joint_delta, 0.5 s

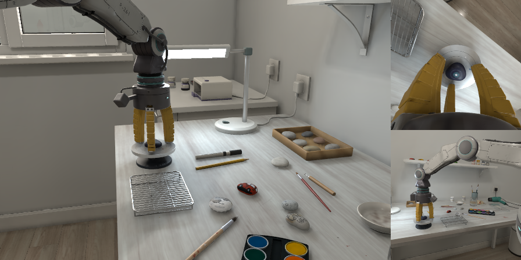R joints -2 72 50 57 -1, 633 17 49, 0 0 -100, -5 100 0, 62. Torso joints 492. Camera 25 -480 338, 81 50 -31, 52 -85 0

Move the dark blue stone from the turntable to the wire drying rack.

R500500500500500465
